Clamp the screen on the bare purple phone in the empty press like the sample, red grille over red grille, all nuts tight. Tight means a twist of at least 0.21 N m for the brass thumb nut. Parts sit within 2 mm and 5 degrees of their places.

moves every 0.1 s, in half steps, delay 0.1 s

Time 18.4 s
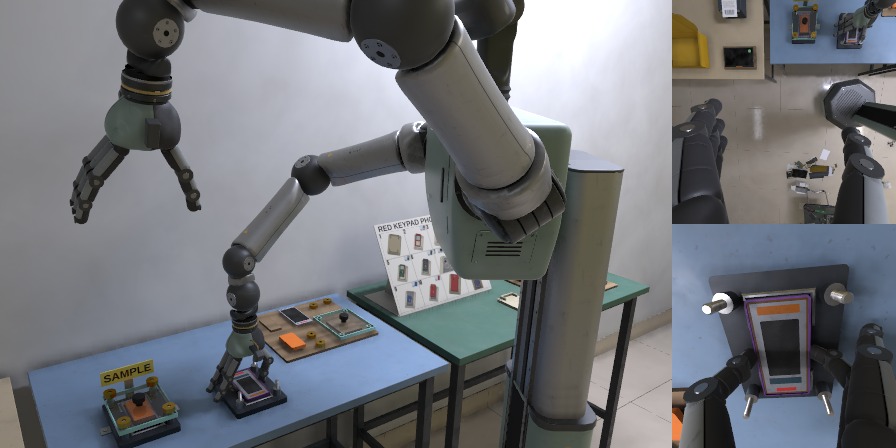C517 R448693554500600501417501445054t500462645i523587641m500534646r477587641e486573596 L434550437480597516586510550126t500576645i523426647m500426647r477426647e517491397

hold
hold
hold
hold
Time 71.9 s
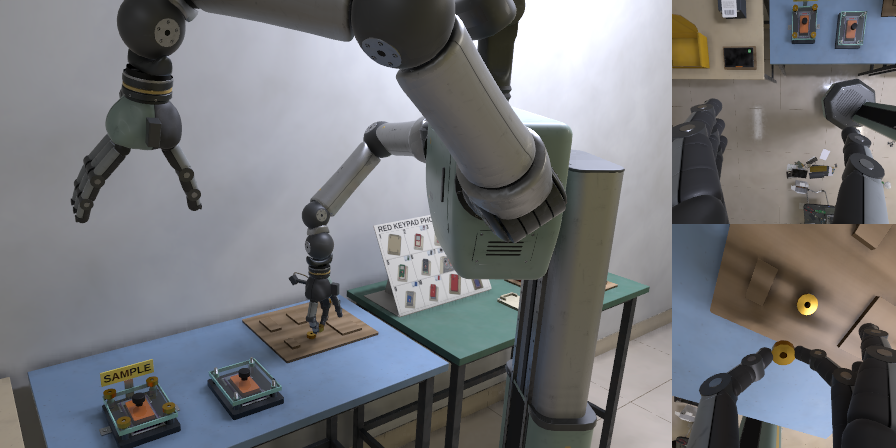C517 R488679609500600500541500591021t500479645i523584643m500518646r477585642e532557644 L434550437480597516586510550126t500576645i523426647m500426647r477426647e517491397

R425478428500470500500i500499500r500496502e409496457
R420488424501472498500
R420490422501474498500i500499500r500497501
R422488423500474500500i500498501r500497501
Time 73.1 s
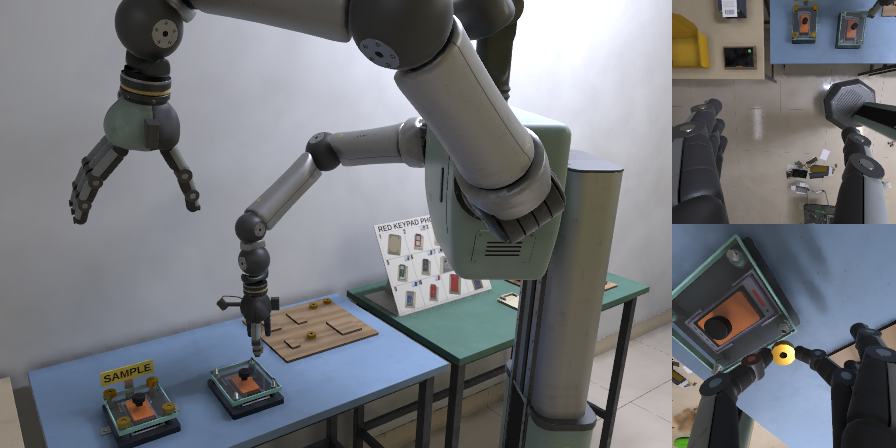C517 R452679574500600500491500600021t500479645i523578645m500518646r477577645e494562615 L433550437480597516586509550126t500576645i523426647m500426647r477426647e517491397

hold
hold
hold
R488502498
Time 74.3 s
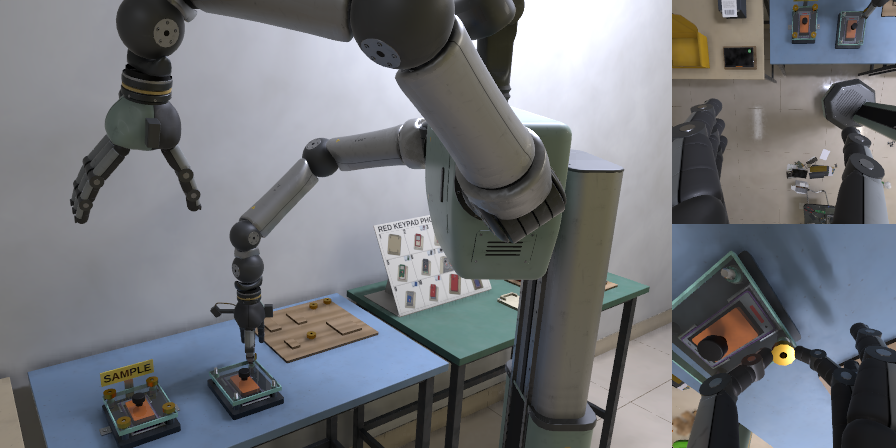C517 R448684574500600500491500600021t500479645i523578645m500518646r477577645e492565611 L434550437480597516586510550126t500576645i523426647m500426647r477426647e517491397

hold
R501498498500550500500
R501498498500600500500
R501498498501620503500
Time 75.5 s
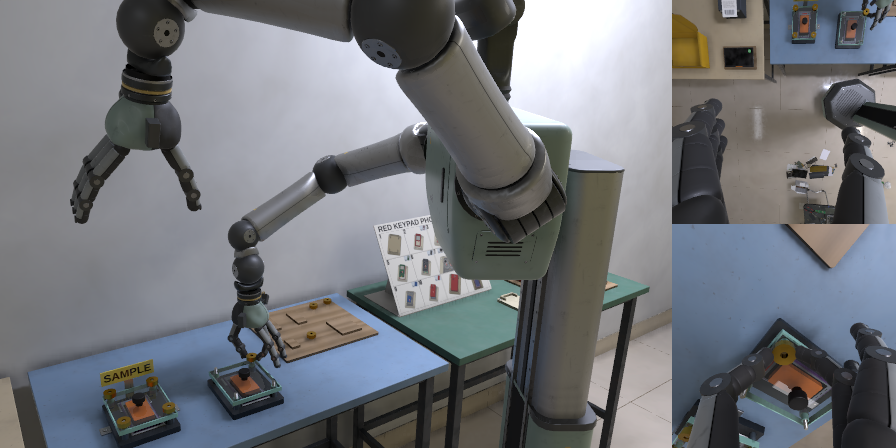C517 R448684574500600500593500464021t500480644i523578645m500519647r477577645e498577614 L434550437480597516586510550126t500576645i523426647m500426647r477426647e517491397

R500498500502606501500t500499500m500501500
R502498501502526501500
R503500499500442500500t500499500e491484496
R503498499498402499500t500499500m500501500
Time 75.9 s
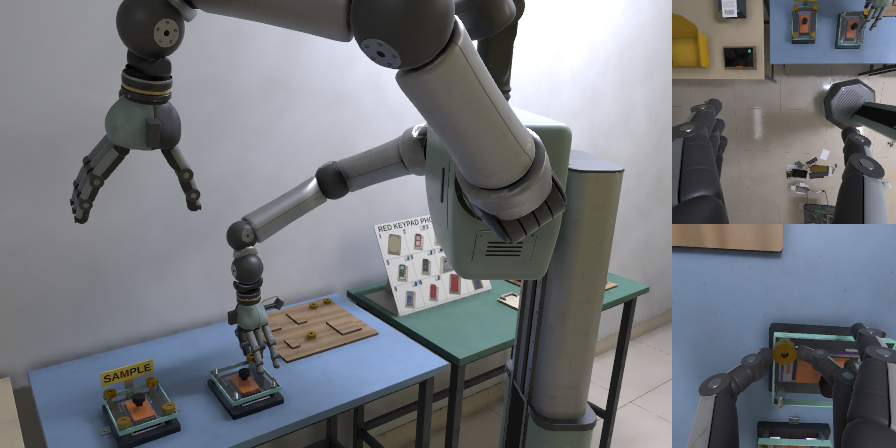C517 R447684574500600500570500429024t500479644i523578645m500521647r477577645e500580614 L434550437480597516586510550126t500576645i523426647m500426647r477426647e517491397

R503498499498394499500t500496500m500502500
R502498501500394500500t500495500m500503500
R502498501500392500500t500500501i500525484m500499499r500525484
R502498501500390500500t500501500m500497499
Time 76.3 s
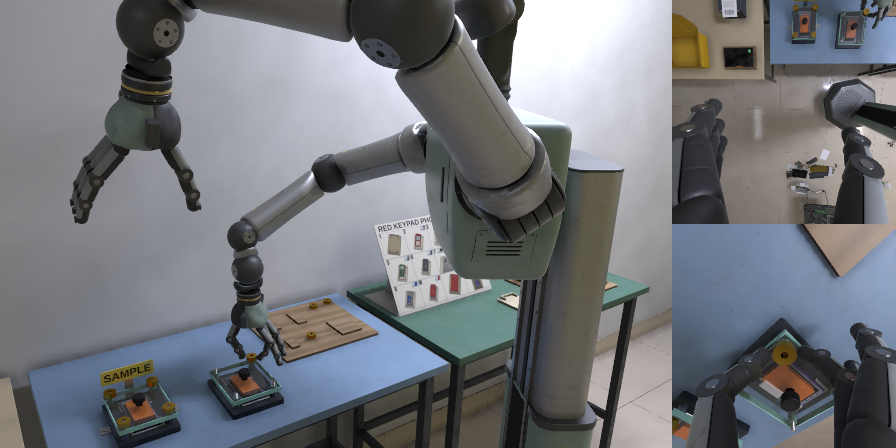C517 R447684574500600500600500499030t500475645i523578645m500523647r477578645e498576614 L434550437480597516586510550126t500576645i523426647m500426647r477426647e517491397

R504498500500392500500t500505499i500519488m500492498r500519487
R503498499498394499500t500507498i500500499m500488497r500501499
R501498498498406499500t500508498i500494505m500487496r500494505
R500498500500482500500i500492506e492492493
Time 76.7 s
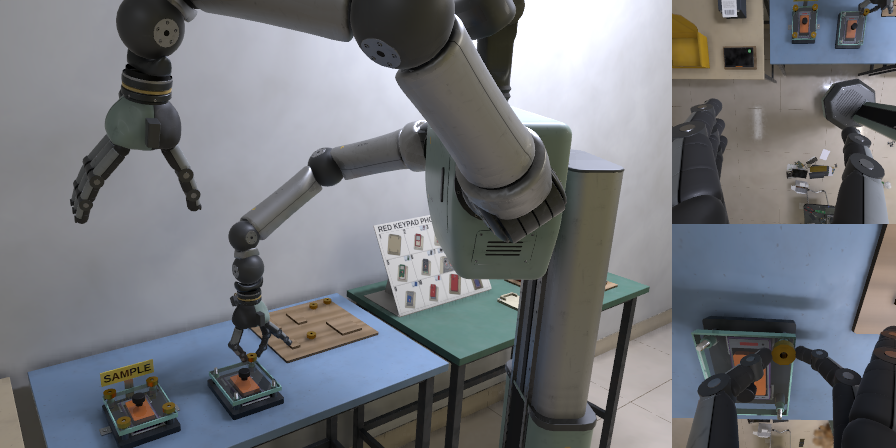C517 R448684574500600500570500571022t500479644i523598633m500519646r477598633e496571613 L434550437480597516586510550126t500576645i523426647m500426647r477426647e517491397

R500498500500562500500t500507498i500495503m500487496r500494505
R500498500499600502500i500497502r500494504
R502498501501608503500
R502498501502610501500i500502499r500497502
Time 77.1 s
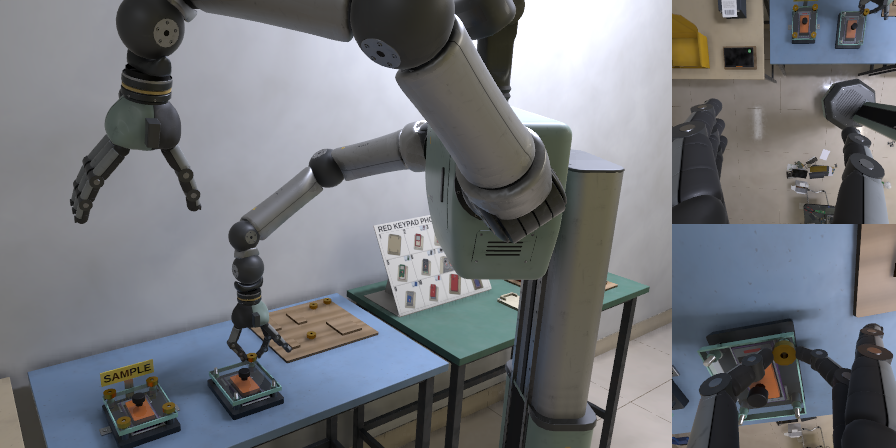C517 R448684574500600500593500537021t500480644i523587641m500519646r477591639e496572613 L434550437480597516586510550126t500576645i523426647m500426647r477426647e517491397

R500498500500610500500i500502499r500495503
R500498500500608500500
R500498500501608503500t500505499m500490497r500497502
R502498501501608503500t500501500i500499500m500497499r500502499
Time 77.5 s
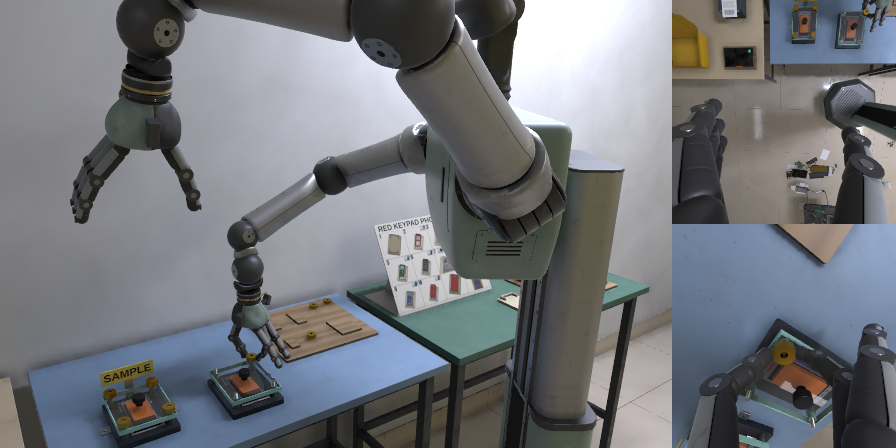C517 R448684573500600500590500457021t500480644i523588641m500519646r477586641e499577614 L434550437480597516586510550126t500576645i523426647m500426647r477426647e517491397

R502498501500592500500t500499500m500501500r500504498e501512496
R502498501500518500500
R501498498500438500500t500499500m500501500
R503498499500400500500t500499500
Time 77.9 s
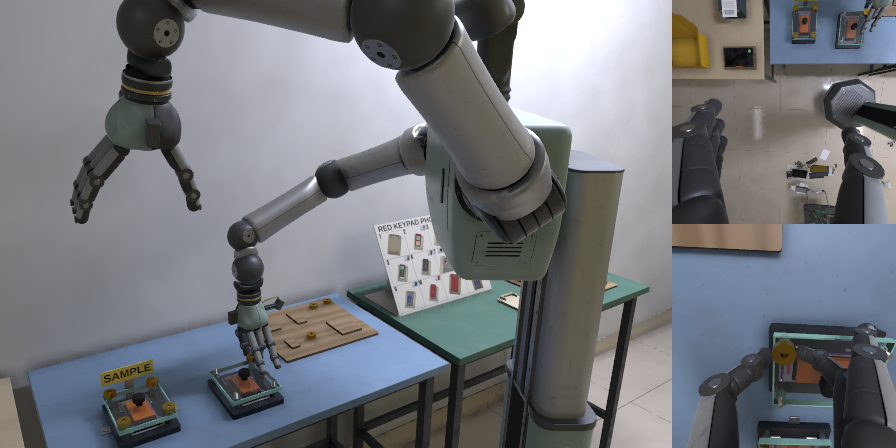C517 R447684574500600500570500429024t500478644i523583644m500520647r477590639e500580614 L434550437480597516586510550126t500576645i523426647m500426647r477426647e517491397

R502498501500392500500t500497500i500505497m500503500r500501499
R504498501500394500500t500496500
R504498501500392500500t500501500i500519486m500499500r500513489
R503498499500392500500t500500501i500519486m500499500
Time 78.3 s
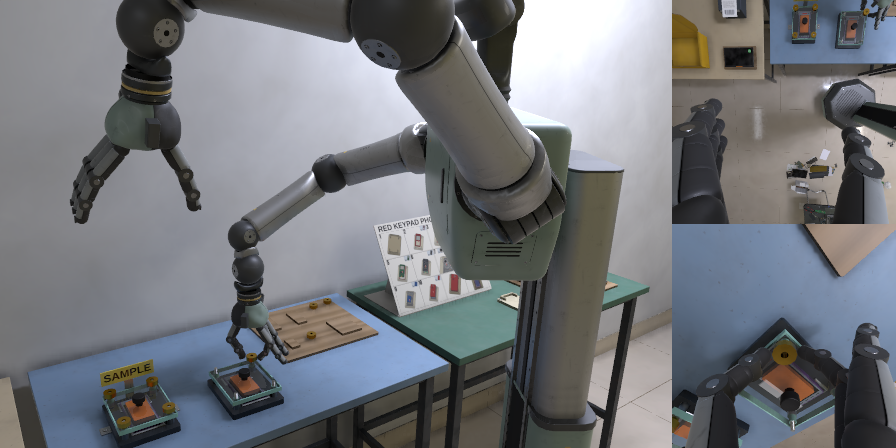C517 R447684574500600500600500500030t500476645i523585643m500523647r477588641e498576614 L434550437480597516586510550126t500576645i523426647m500426647r477426647e517491397

R503500499501392498500t500504499i500515489m500494498r500513490
R501498498500392500500t500501500i500509493m500499500r500509493e483474489
R500498500498398499500t500504500m500496500
R502498501500436500500t500502500m500497500
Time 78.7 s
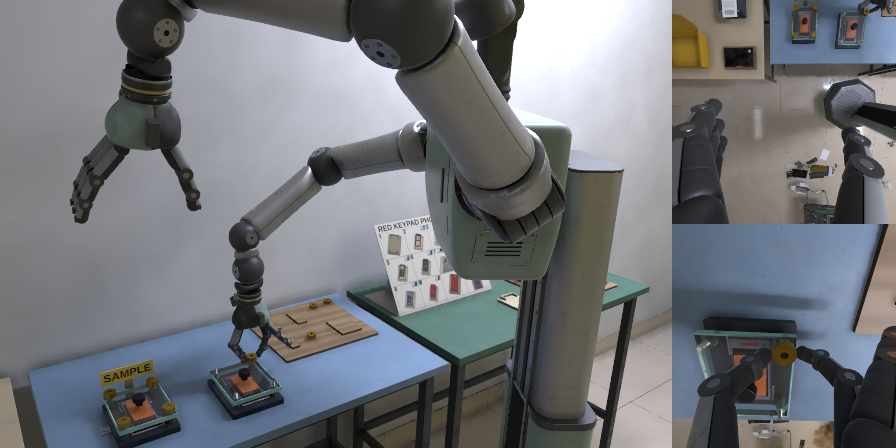C517 R447684573500600500570500571026t500478644i523602630m500521646r477600632e495571613 L434550437480597516586510550126t500576645i523426647m500426647r477426647e517491397

R502498501t500505499i500499501m500492498r500500499
Rt500507497i500495504m500487495r500496503
Ri500492506r500493505
R502498501500500500500t500508497i500493506m500487495r500494505
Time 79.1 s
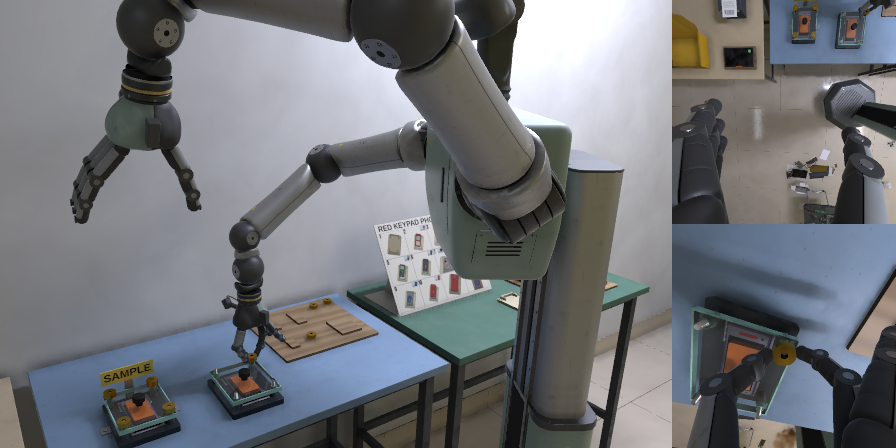C517 R447684574500600500555500583022t500479644i523598633m500520646r477596635e494569613 L434550437480597516586510550126t500576645i523426647m500426647r477426647e517491397

Ri500494505m500487496r500496503
R503498499500524500500t500508498i500493504
R503498499500566500500r500499501
R502498501500596500500
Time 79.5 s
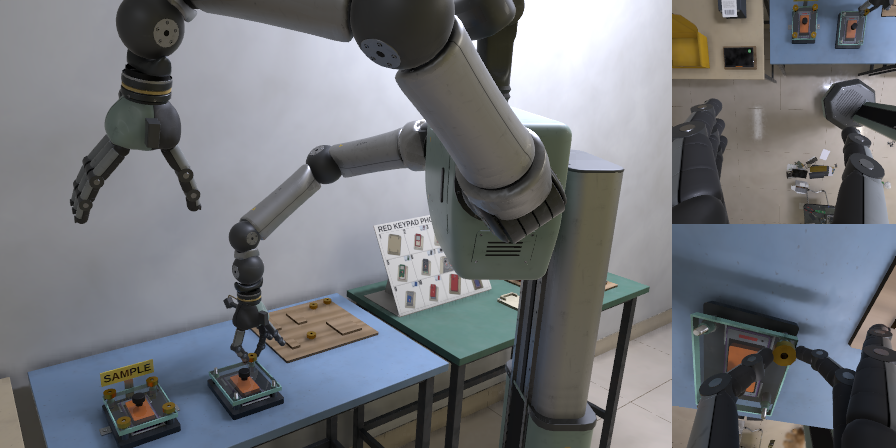C517 R447685573500600500566500575022t500480644i523589640m500519646r477590639e495570613 L434550437480597516586510550126t500576645i523426647m500426647r477426647e517491397

R503498499499608502500
R503498499499608502500
R503498499500606500500
R501498498502608501500
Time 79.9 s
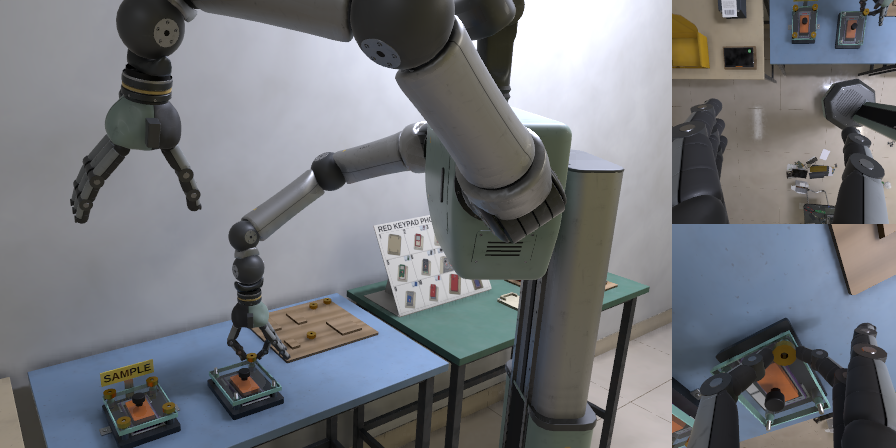C517 R448685574500600500600500506022t500480644i523583644m500519646r477588640e497574614 L434550437480597516586510550126t500576645i523426647m500426647r477426647e517491397

R501498498502608501500
R501498498500608500500t500504499i500503498m500493498r500501500e504516495
R501498498499608502500t500499500i500501500m500499500
R503498499500556500500m500501500
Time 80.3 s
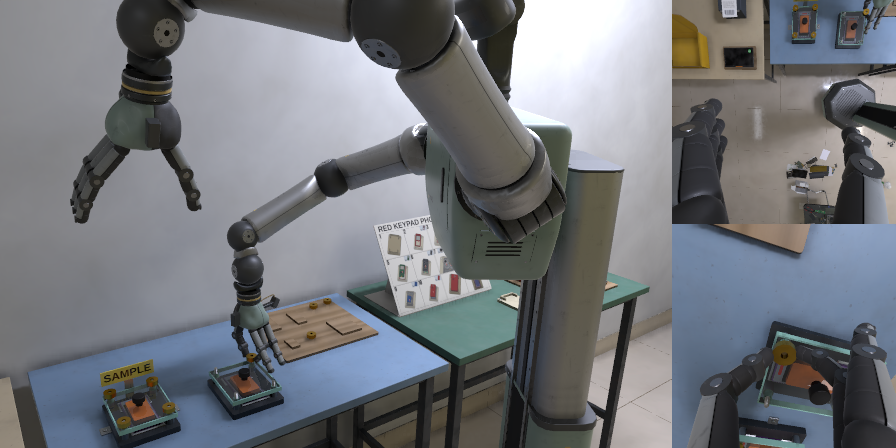C517 R447684573500600500574500432022t500480645i523583644m500519646r477588641e499579614 L434550437480597516586510550126t500576645i523426647m500426647r477426647e517491397

R502498501500468500500t500499500
R502498501500404500500t500499500m500501500
R502498501500380500500t500499500m500501500r500501500
R504498501500378500500t500496500i500504497m500503500r500502499
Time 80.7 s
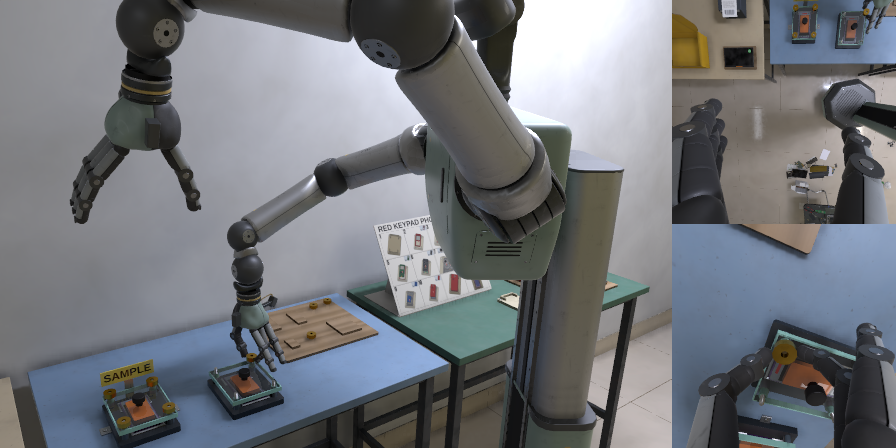C517 R447684573500600500590500457026t500478645i523584643m500522647r477589640e499578614 L434550437480597516586510550126t500576645i523426647m500426647r477426647e517491397

R502496501500380500500r500502499
R502496501500380500500t500497500i500507495r500504497e480472490
R503498499498380499500i500511493r500507495
R503498499498378499500t500504500i500516488m500496500r500511491
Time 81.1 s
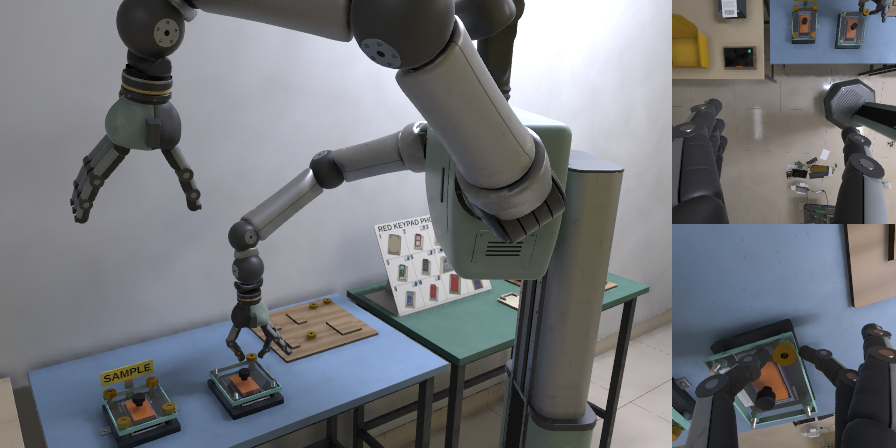C517 R447684574500600500590500543032t500475645i523588640m500524647r477592638e496573614 L434550437480597516586510550126t500576645i523426647m500426647r477426647e517491397

R503498499500380500500t500505500m500495500
R502496501500382500500m500495500
R502498501500382500500t500501500m500498499
R502498501500432500500t500503499i500499501m500494498r500500499
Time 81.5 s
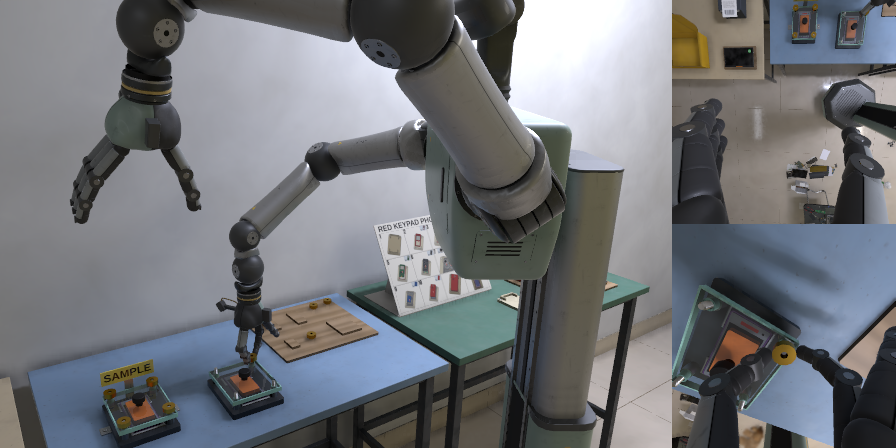C517 R447684574500600500523500597025t500478645i523602630m500520647r477601630e494568612 L434550437480597516586510550126t500576645i523426647m500426647r477426647e517491397

R504498501500528500500t500506498i500495504m500490496r500496503
R502498501500596500500t500507497i500494505m500489496r500493506
R503498499500618500500t500509497i500494505m500488496r500493505
R503498499502620501500i500494505r500495503
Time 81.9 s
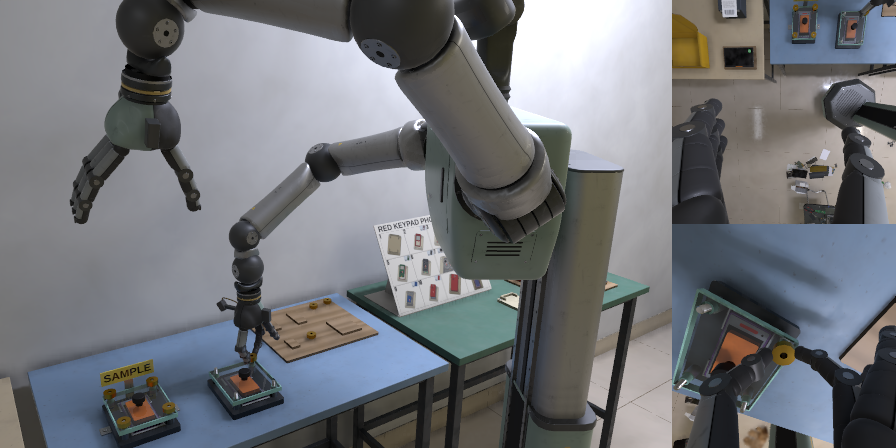C517 R447684574500600500547500588022t500479644i523598633m500519646r477594636e494568613 L434550437480597516586510550126t500576645i523426647m500426647r477426647e517491397

R503498499501622503500i500494505r500496503
R503498499499620502500i500493505r500493504e508520501
R503498499500620500500t500507498r500493504
R503498499500620500500r500496502
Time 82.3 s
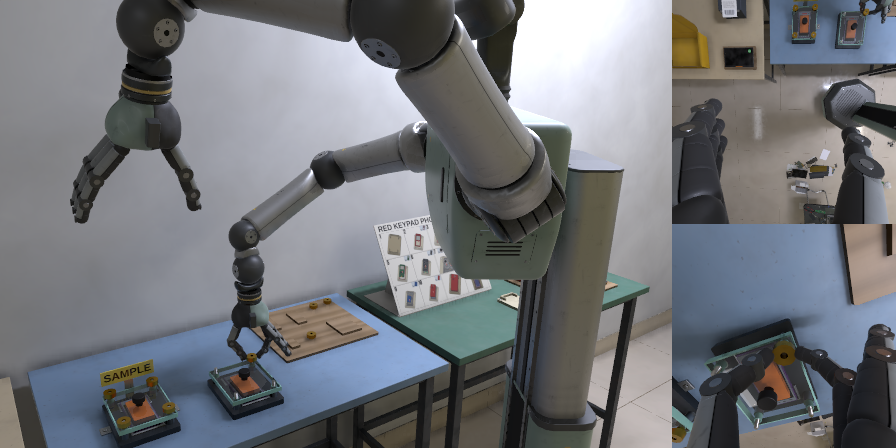C517 R448684574500600500598500518021t500480644i523591639m500519646r477588640e497574614 L434550437480597516586510550126t500576645i523426647m500426647r477426647e517491397

R501498498502620501500i500497502r500496502
R500498500502620501500t500504499i500499500m500494498r500499500
R500498500501620503500t500500499i500501499m500499500r500501500
R500498500499568502500t500499500i500502499m500501500
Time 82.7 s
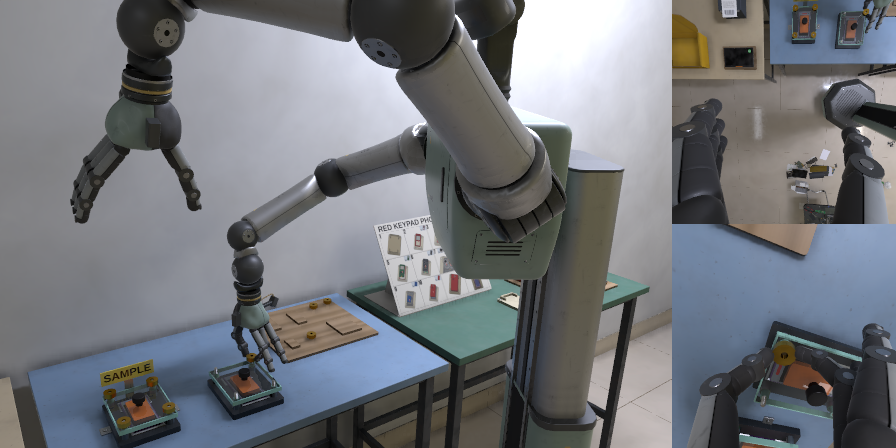C517 R448684574500600500576500435022t500480644i523587641m500519646r477583643e499579614 L434550437480597516586510550126t500576645i523426647m500426647r477426647e517491397

R501498498500472500500r500502499
R502498501500406500500t500499500m500501500
R502498501500382500500t500498500e482474495
R504498501500378500500t500496500m500502500
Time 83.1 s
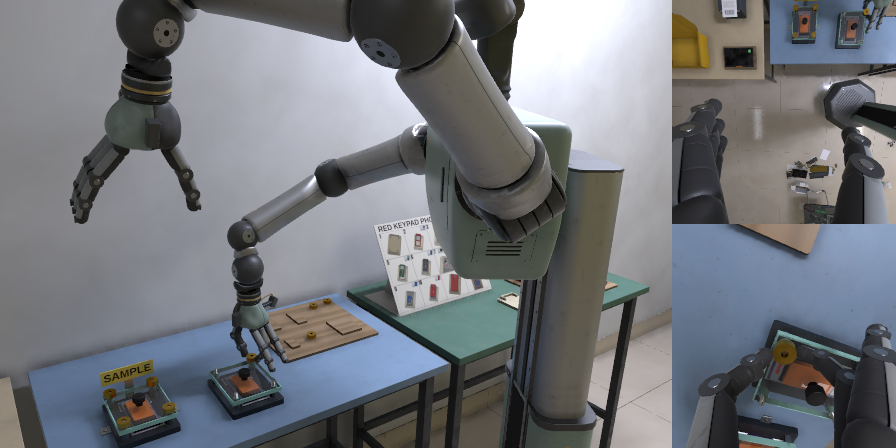C517 R447684574500600500590500456026t500478644i523590639m500522646r477586642e499579614 L434550437480597516586510550126t500576645i523426647m500426647r477426647e517491397

R503498499500378500500m500502499
R502498501498378499500t500498500i500501499r500501499
R503498499499382497500t500499500i500505496m500501500r500509494
R503498499500382500500t500503501i500513490m500497501r500517488
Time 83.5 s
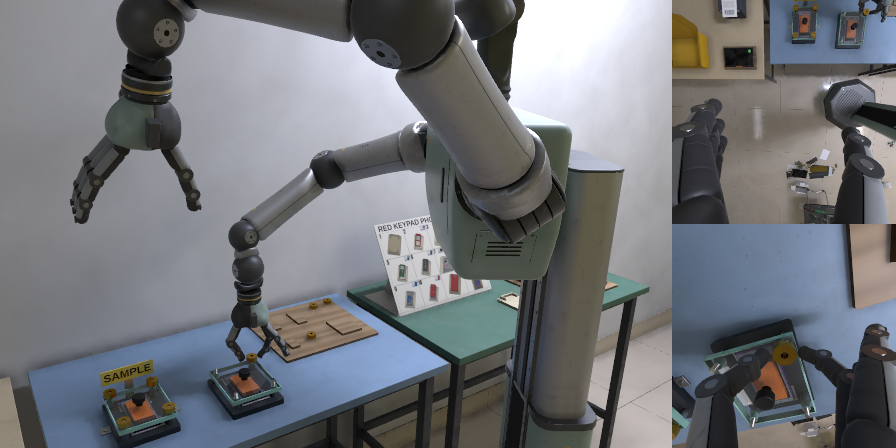C517 R447684574500600500590500544031t500475644i523589640m500523646r477586641e497573614 L434550437480597516586510550126t500576645i523426647m500426647r477426647e517491397

R503498499500382500500t500504500m500497501
R502498501500380500500m500496500e480472486
R502498501500380500500t500501500m500499500
R502496501500406500500t500504499i500502498m500494498r500500499
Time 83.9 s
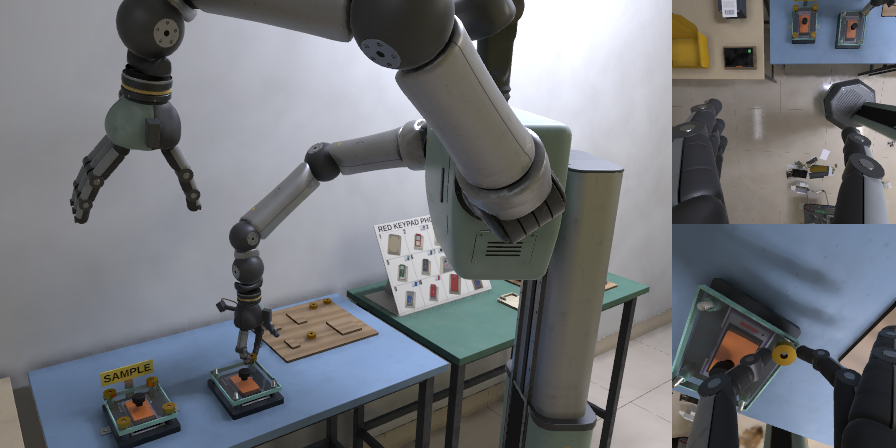C517 R447684574500600500522500597026t500477645i523600632m500521647r477601630e494568612 L434550437480597516586510550126t500576645i523426647m500426647r477426647e517491397

R503498499500456500500t500507498i500498501m500490497r500497502
Rt500508497i500494504m500488496r500494505
Ri500494505r500494505
R502498501500500500500t500508498i500495503m500488496r500495504
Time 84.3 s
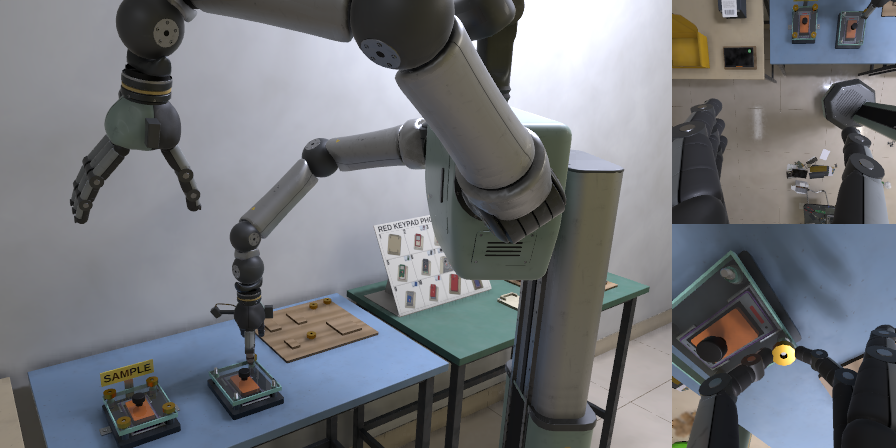C517 R447684574500600500491500600022t500479644i523594637m500519646r477595636e492565611 L434550437480597516586510550126t500576645i523426647m500426647r477426647e517491397

Ri500498502r500496503
Ri500498501
Ri500495503r500497502
hold
R504498501i500495503
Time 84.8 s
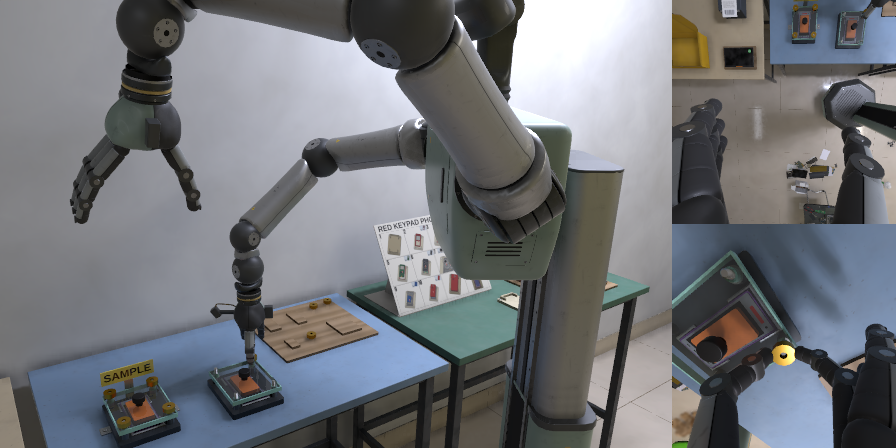C517 R447684574500600500491500600021t500479645i523589640m500518646r477590639e492565611 L434550437480597516586510550126t500576645i523426647m500426647r477426647e517491397

Ri500496502
hold
R504498501i500497501r500499500
Ri500497501
R504498501500508500500i500496502r500498501
R504498501500550500500i500496502r500496502
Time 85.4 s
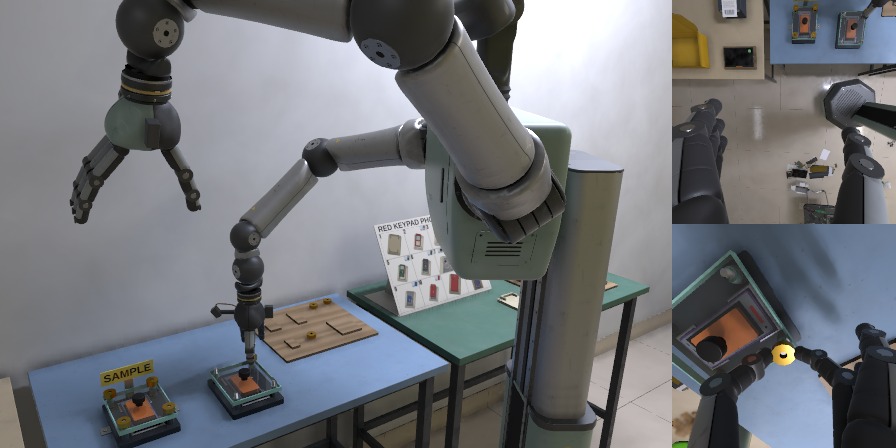C517 R447684574500600500491500600021t500479645i523582643m500518646r477587641e492565611 L434550437480597516586510550126t500576645i523426647m500426647r477426647e517491397

R504498501500594500500t500508497r500495503
R504498501500616500500
R504498501500620500500r500496502
R504498501501620503500
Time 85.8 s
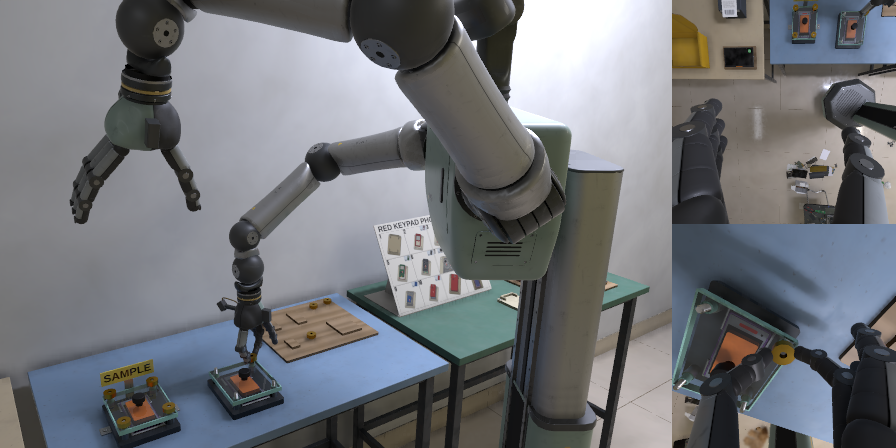C517 R448684574500600500547500588021t500479645i523578645m500518646r477583643e494569613 L434550437480597516586510550126t500576645i523426647m500426647r477426647e517491397

R502498501501620503500
R502498501500620500500
R502498501500620500500r500499500
R502498501502620501500e506518496
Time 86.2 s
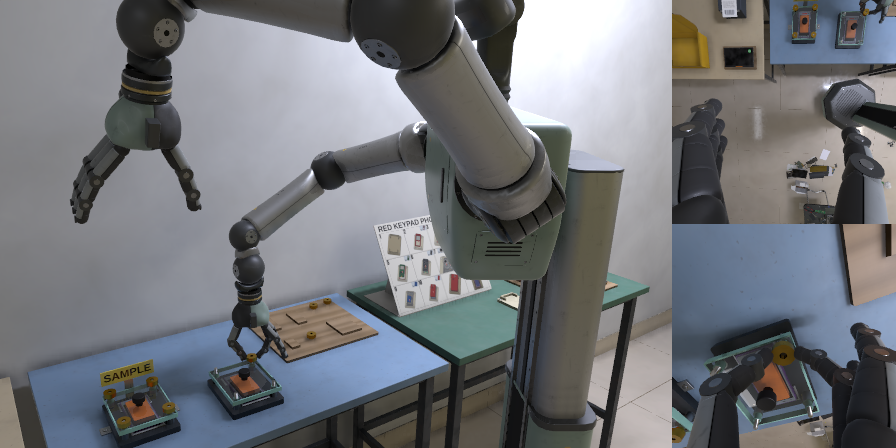C517 R448684574500600500598500518021t500479645i523578645m500518646r477580644e498575614 L434550437480597516586510550126t500576645i523426647m500426647r477426647e517491397

R502498501502618501500t500506498m500492497
R502498501502620501500t500502499m500497499
R502498501499604502500t500499500m500499500r500501500
R502498501499522502500m500500499
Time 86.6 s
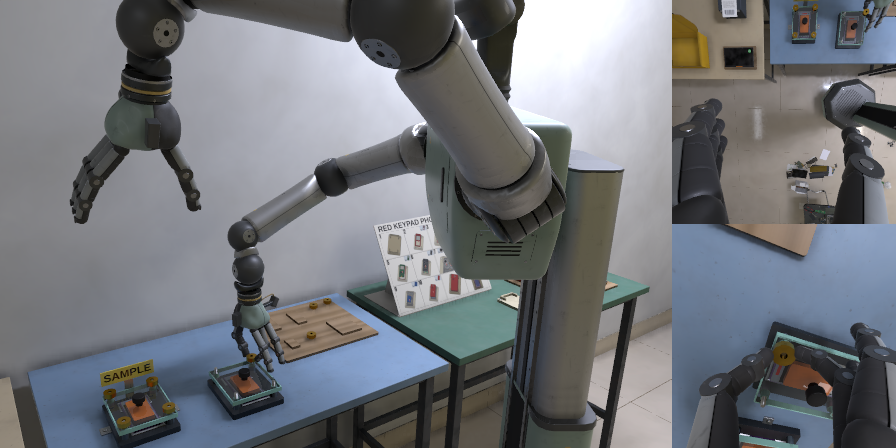C517 R448684574500600501576500435022t500479644i523578645m500519646r477579644e500579614 L434550437480597516586510550126t500576645i523426647m500426647r477426647e517491397

R500498500500432500500t500498500m500500499
R500498500500388500500t500498500m500501500
R502500501500380500500t500496500m500502500
R503498499500378500500t500496500e481474493
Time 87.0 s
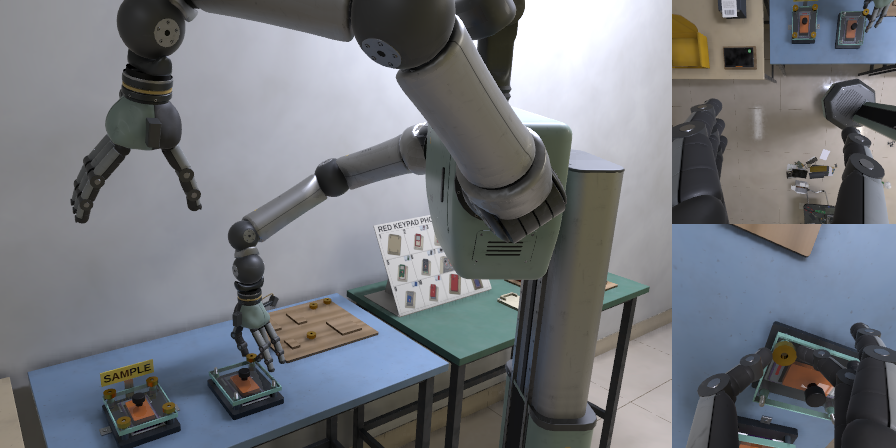C517 R448684574500600500590500456026t500477645i523578645m500521646r477580644e499578614 L434550437480597516586510550126t500576645i523426647m500426647r477426647e517491397

R503498499499380497500t500498500i500507496m500502500r500506497
R503498499498380499500t500499500i500514492m500502500r500513492
R503498499500380500500t500501500i500524484m500499500r500521485
R503498499500380500500t500504500m500496500
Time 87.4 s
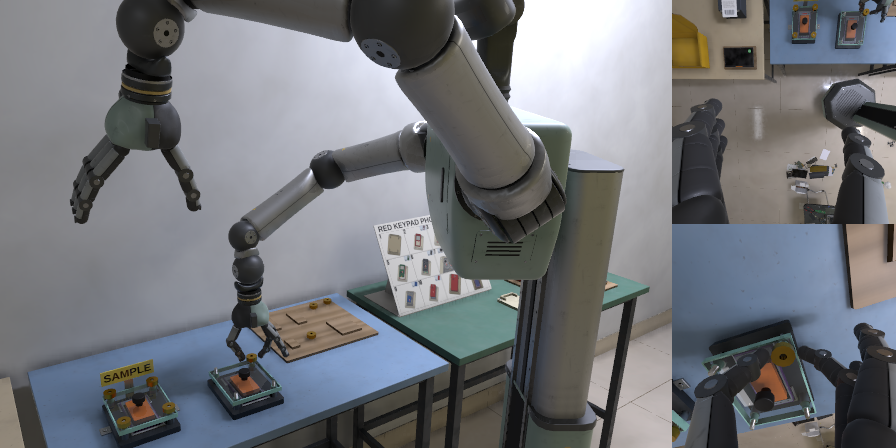C517 R448685574500600500590500543031t500474645i523583642m500523646r477585642e497573614 L434550437480597516586510550126t500576645i523426647m500426647r477426647e517491397

R501498498500380500500
R502498501498380499500t500504500
R504498501500396500500t500501500i500501499m500499500
R502498501500480500500t500503499i500498502m500495498r500498502e492492493
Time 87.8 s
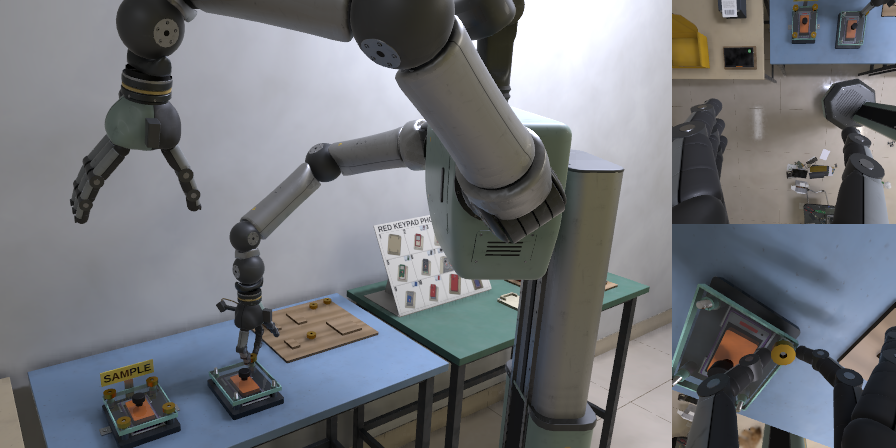C517 R448685574500600500522500597025t500477645i523602629m500520646r477602630e494568612 L434550437480597516586510550126t500576645i523426647m500426647r477426647e517491397

R504498501500568500500t500506498i500494505m500490497r500496504
R502498501500612500500t500507497i500494505m500489496r500494505
R502498501500620500500t500508498i500494505m500489497r500494505
R502498501502620501500t500508498i500494505r500494505
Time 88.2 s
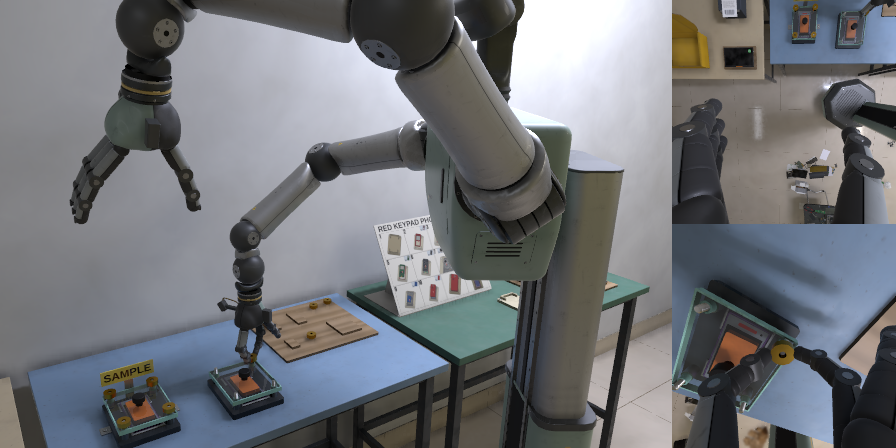C517 R448685574500600500548500588022t500478644i523598633m500517645r477599632e494569613 L434550437480597516586510550126t500576645i523426647m500426647r477426647e517491397

R502498501502622501500i500493505r500493505
R502498501501622503500i500493505r500493505
R502498501501620503500r500494504
R502498501500620500500i500494503m500489496r500494504
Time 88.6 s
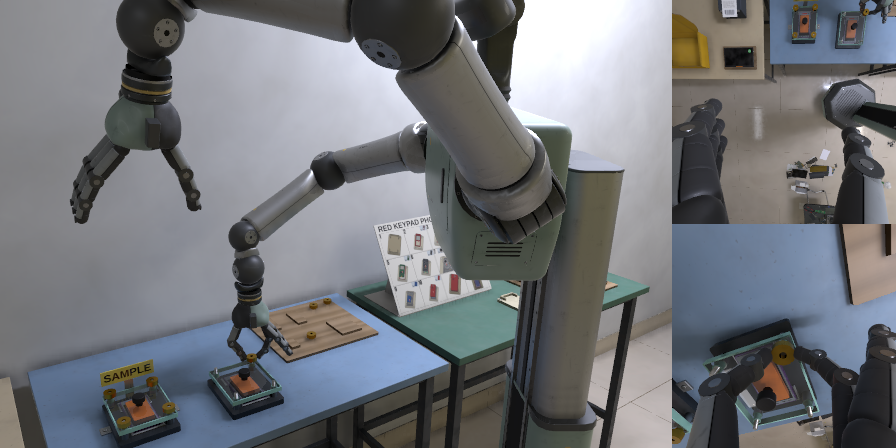C517 R448685574500600500598500518021t500479644i523591639m500518646r477591638e497575614 L434550437480597516586510550126t500576645i523426647m500426647r477426647e517491397

R501500503500618500500t500506498i500497502m500492497r500496502e506518496
R501500503502620501500t500502499i500501500m500497499r500501500
R502498501502604501500t500499500i500504498m500500501r500504498
R504498501500520500500m500499500
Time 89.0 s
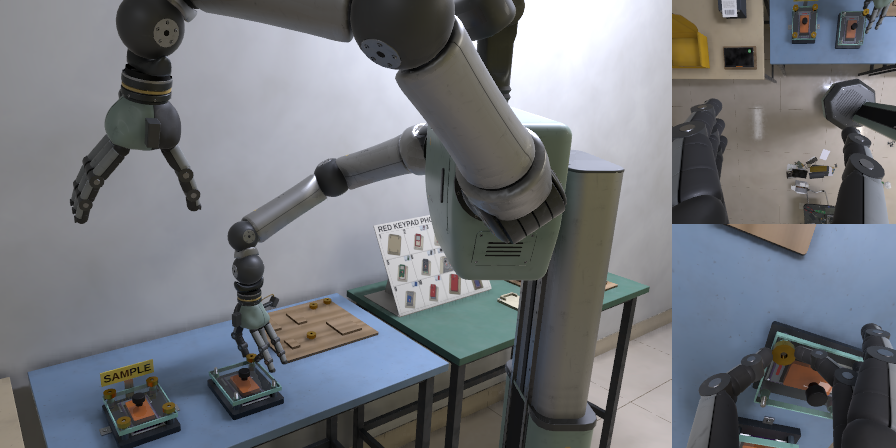C517 R448685574500600500576500435022t500479644i523587641m500519646r477586641e500579614 L434550437480597516586510550126t500576645i523426647m500426647r477426647e517491397

R504500501500432500500t500498500m500500499
R502500501500388500500t500498500m500500499
R500498500498380499500t500496500m500502499
R500496500498380499500m500502500
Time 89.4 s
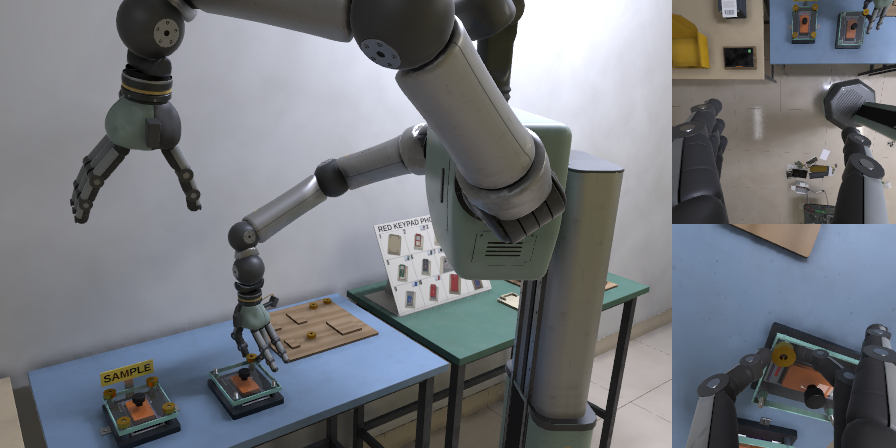C517 R448685574500600501590500457026t500477645i523590639m500520646r477590640e499578614 L434550437480597516586510550126t500576645i523426647m500426647r477426647e517491397

R503498499500380500500e483472494
R503498499500380500500t500499500i500504497m500502500r500503498
R503498499498382499500t500501501i500512490m500500501r500513489
R503498499498382499500t500504501m500497501
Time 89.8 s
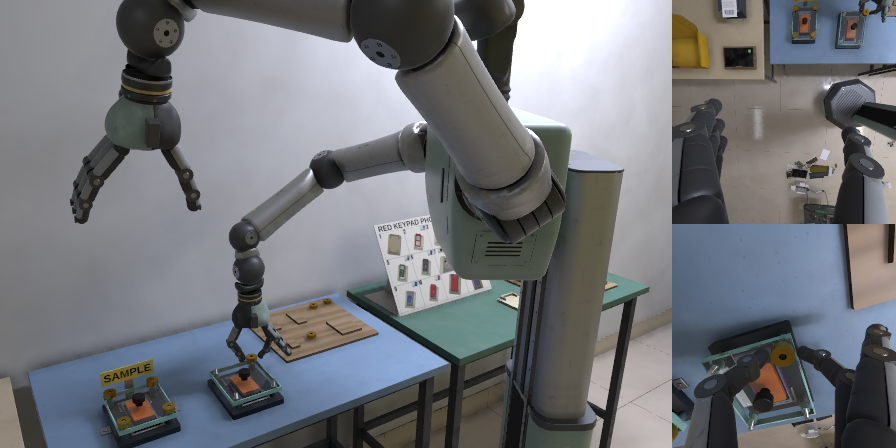C517 R448685574500600500590500544030t500474645i523591639m500522646r477590640e496573614 L434550437480597516586510550126t500576645i523426647m500426647r477426647e517491397

R503498499500378500500t500504500
R502498501500378500500t500505500m500495500
R502498501500388500500t500503499m500497499
R502498501500430500500t500506498i500502498m500492497r500503497
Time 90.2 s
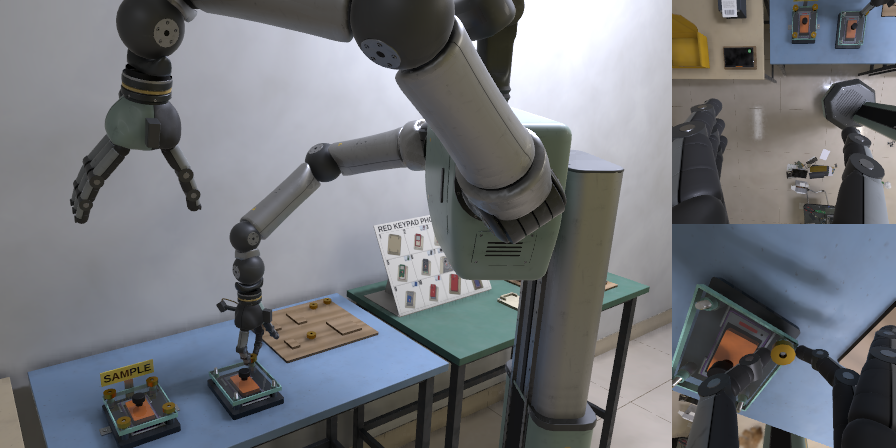C517 R448685574500600500523500597026t500477645i523598633m500520647r477598634e494568612 L434550437480597516586510550126t500576645i523426647m500426647r477426647e517491397

R504498500500474500500t500508497i500498501m500489495r500499501
Rt500508497i500495504m500489496r500496503
Rt500509497i500495504m500488496r500495504
R502496501500510500500i500496503r500495504
